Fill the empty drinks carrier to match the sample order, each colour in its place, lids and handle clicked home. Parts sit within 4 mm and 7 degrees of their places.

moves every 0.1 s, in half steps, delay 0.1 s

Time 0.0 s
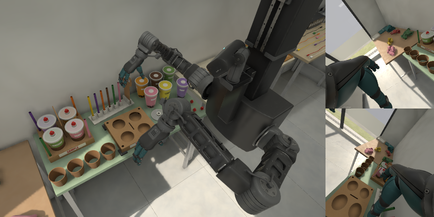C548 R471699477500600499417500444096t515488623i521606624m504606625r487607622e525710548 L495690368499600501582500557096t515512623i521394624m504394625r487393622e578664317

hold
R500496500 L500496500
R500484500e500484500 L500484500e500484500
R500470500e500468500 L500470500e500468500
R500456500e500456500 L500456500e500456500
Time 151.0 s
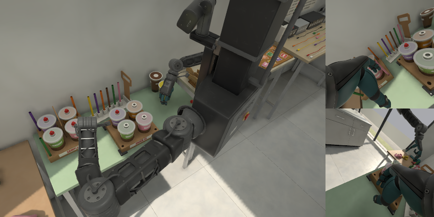C548 R520748491498600498454497411030t515525624i524569626m506569625r490540566e616686538 L423731415499600501549501413089t514505624i524402626m506401625r490460566e464664309

R604522537501498497500
R603530535502496499500
R600542535
R595552533501498497500
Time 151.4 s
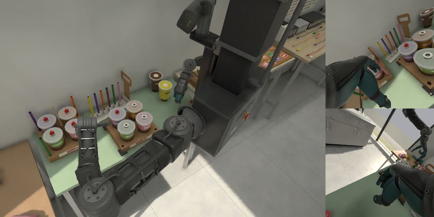C548 R541752499498600499456498410030t515525624i524569626m506569625r490540566e636678534 L423731415499600501549501413089t514505624i524402626m506401625r490460566e464664309

R585564531501498497500
R576568527
R559560519502498499500
R539544514
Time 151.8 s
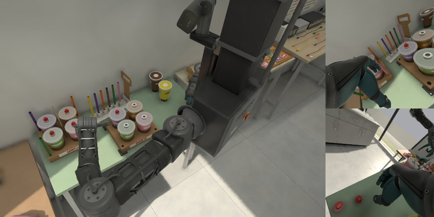C548 R559765505498600499457498410030t515525624i524569626m506569625r490540566e646673529 L423731415499600501549501413089t514505624i524402626m506401625r490460566e464664309

R517524507
hold
hold
hold
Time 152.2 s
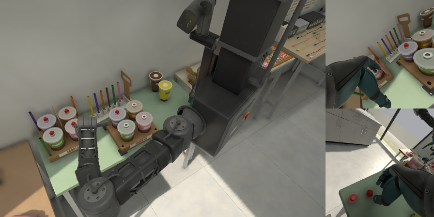C548 R564771507499600500457499410030t515525624i524569626m506569625r490540566e647673529 L423731415499600501549501413089t514505624i524402626m506401625r490460566e464664309

hold
R504518496t500504500i500496500m500496500
R512536492i500497499m500498499
R510544493t500504500i500495500m500496500
R505538497t500504500i500495500m500496500
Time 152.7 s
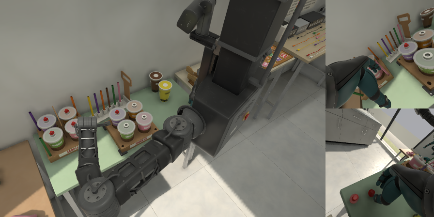C548 R565774506499600499457499410024t515527624i524567625m506567625r490540566e646674529 L423731415499600501549501413089t514505624i524402626m506401625r490460566e464664309

R500524500
Rt500503500i500494500m500496500
Rt500503500i500495500m500496500
R502498499500498500500t500504500i500494500m500496500
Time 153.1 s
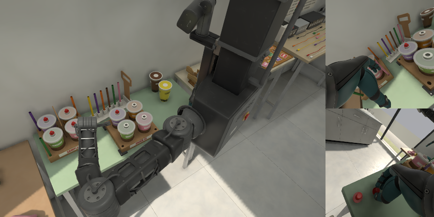C548 R565780506499600499457499410015t515531624i524561626m506563625r490540566e645677529 L423731415499600501549501413089t514505624i524402626m506401625r490460566e464664309

Rt500504500i500494500m500495500
Rt500499500i500499499m500496500
Rm500495500
Ri499500499m500495500
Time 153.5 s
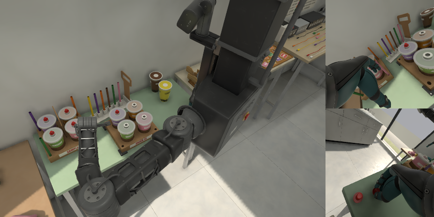C548 R566780506499600499458499409009t515533625i524557626m506557625r490540566e645677529 L423731415499600501549501413089t514505624i524402626m506401625r490460566e464664309

Rm500495500
R498498501t500504499m500500499
R492482497t501509498i499497499m500499498r500500499
R481464489t501509498r500500497
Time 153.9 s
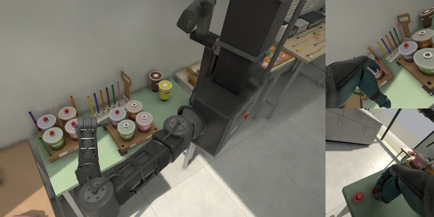C548 R565780506499600499458499409008t515532624i524557625m506552625r490540566e645677529 L423731415499600501549501413089t514505624i524402626m506401625r490460566e464664309

R455454473i499496499m500498499
R429454457498500501500i499495498r500500497e468514516
R410454447i499494498m500497499r500500497e451524523
R408454446t500507498
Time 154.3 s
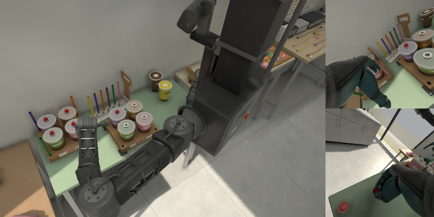C548 R557771501499600499458499409005t515535624i523558625m506553624r490540563e642677531 L424731415499600501549501413089t514505624i524402626m506401625r490460566e464664309

R410454447498502501500r500501497
R412454446
R410452447498500501500r500501497
R409452445m500498499
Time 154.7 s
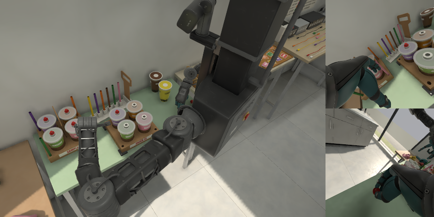C548 R539761490498600499457498410005t515535624i523557625m506552624r490541559e630683535 L424731415499600501549501413089t514505624i524402626m506401625r490460566e464664309

R410452447499500503500e409522515
R410454447r500501499
R411454448498500501500
R410454447498500501500
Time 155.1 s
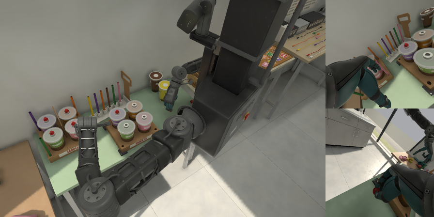C548 R521751478498600499458498409005t515535624i523557625m507552624r490542557e612689538 L423731415499600501549501413089t514505624i524402626m506401625r490460566e464664309

R410452447
R412452446498500501500e396502490
R411452448e396494485
R411454448498500501500
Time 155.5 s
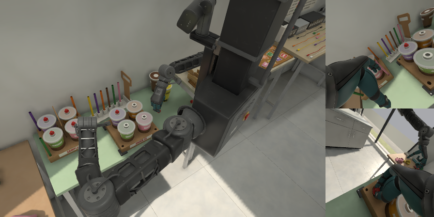C548 R503742467498600498458497409005t515535624i523557625m507552624r490543556e590691536 L423731415499600501549501413089t514505624i524402626m506401625r490460566e464664309

R410452447
R410454447499500503500
R410460447499500503500t502508498i499494498
R410472447t502509497e410486454
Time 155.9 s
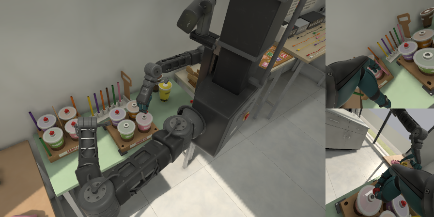C548 R485732455498600498458497409005t515535624i523557625m507552624r490543556e569690530 L423731415499600501549501413089t514505624i524402626m506401625r490460566e464664309

R412500446498502501500t502510497i499493498m499497499e417496446
R418528452t501510497r500501499e431508443
R441544463499500503500
R464540478i498491497
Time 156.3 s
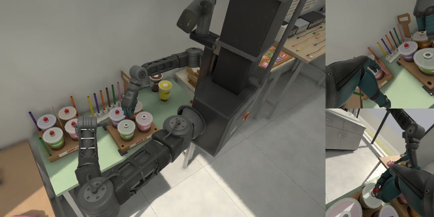C548 R467731444498600497458496410004t515536624i524557626m506551624r490543556e552689519 L423731415499600501549501413089t514505624i524402626m506401625r490460566e464664309

R485526492
R495510498
hold
hold
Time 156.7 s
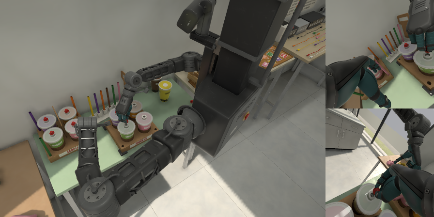C548 R462736441497600497458495409003t515536624i524557626m506551624r490543555e548691514 L423731415499600501549501413089t514505624i524402626m506401625r490460566e464664309

R499508503499500498500
R499516503
R498520501499500498500
R500518500499500498500
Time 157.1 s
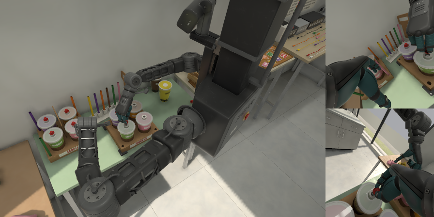C548 R462738441497600496458495409003t515536624i524557626m506551624r490543555e548692514 L423731415499600501549501413089t514505624i524402626m506401625r490460566e464664309

R500516500
R500514500
Rt502510497m500499500
hold
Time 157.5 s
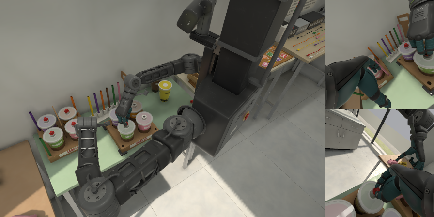C548 R462741441498600496458495409003t515536624i524557626m506551624r490543555e548694513 L423731415499600501549501413089t514505624i524402626m506401625r490460566e464664309

hold
R500506500
R501512502t502507498i499493497m500499500
R501512502t501502499i500498499m500499500
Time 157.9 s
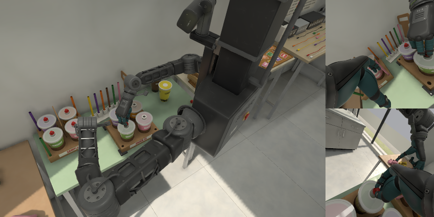C548 R462742441498600496458495409003t515536624i524557626m506551624r490543555e548694513 L423731415499600501549501413089t514505624i524402626m506401625r490460566e464664309

Rt500499500i500501500m500501500
Rt500497500i500503500m500504500
R500500500t500495500i500505500m500506500
Rt500494500i500506499m500513500r500498504
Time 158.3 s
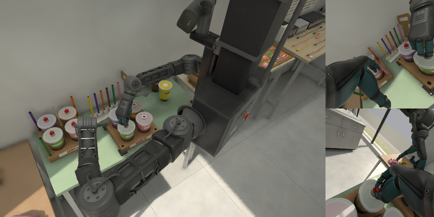C548 R462743441498600496458495409008t515533624i524560626m506553624r490543555e548695513 L423731415499600501549501413089t514505624i524402626m506401625r490460566e464664309

Rt500498501i499504500m500510501r500497506
Rr500498507
R500496500t500495500i500505500m501506500r500499506
R501478502
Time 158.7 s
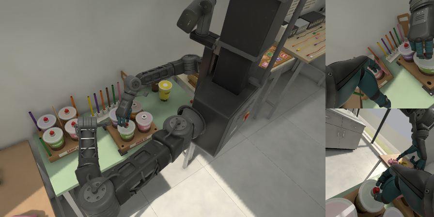C548 R462743441498600496458495409020t515530625i523565625m506565625r490541562e548695513 L423731415499600501549501413089t514505624i524402626m506401625r490460566e464664309

R509460509m500504500r500500503
R537468533e531482540
R570488559
R591504573501498497500
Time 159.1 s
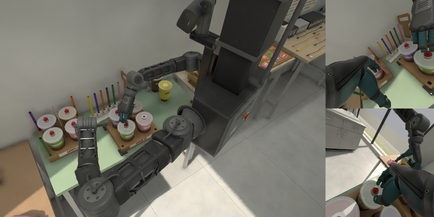C548 R467737446498600496458495409030t515524624i524569625m506569625r490540566e551692517 L423731415499600501549501413089t514505624i524402626m506401625r490460566e464664309

R593508574
R591510573502496499500
R591512575e600492548
R591512575
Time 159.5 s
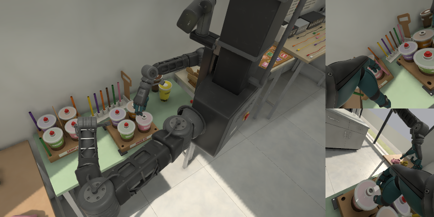C548 R485739461498600497459496409030t515524624i524569625m506569625r490540566e570693529 L423731415499600501549501413089t514505624i524402626m506401625r490460566e464664309

R591510575502498499500
R591510575
R591508575
R590510576501498497500
